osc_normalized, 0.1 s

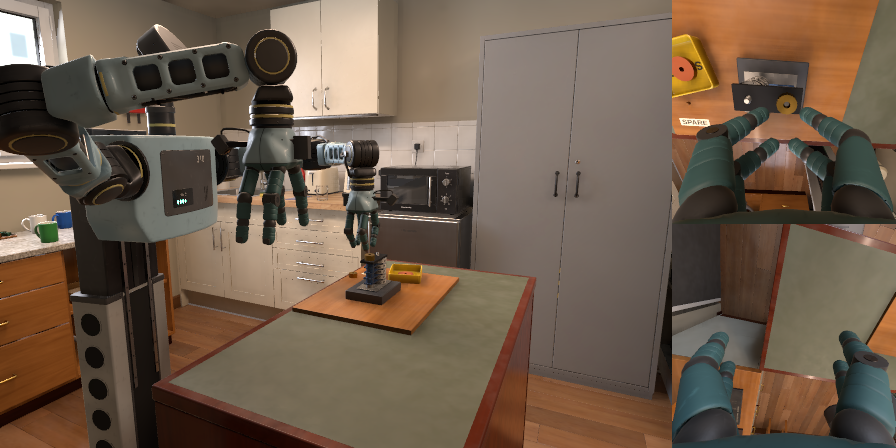R 481 -339 1144, 0 0 -100, 0 100 0, 112, tips 19 -66 131, 19 66 131, -19 66 131, -19 -66 131. L 500 151 1012, 0 0 -100, -18 -98 0, 31, tips 19 24 131, 19 -23 131, -19 -13 127, -19 13 128. Base. Camera 730 -905 1253, -27 95 -18, 96 27 -1

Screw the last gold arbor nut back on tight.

[-0.001, -0.003, 0.000, 0.000, 0.000, 0.000, -1.00, 0.000, 0.000, 0.000, 0.000, 0.000, 0.000, 0.000, 0.000, 0.000, 0.000, 0.000, 0.000, -0.034, 0.092, -0.030, -0.002, 0.000, 0.278, 0.23, 0.000, 0.000, 0.000, 0.000, 0.000, 0.000, 0.000, -0.008, 0.005, 0.000, 0.009, 0.002, 0.000, 0.000, 0.000]
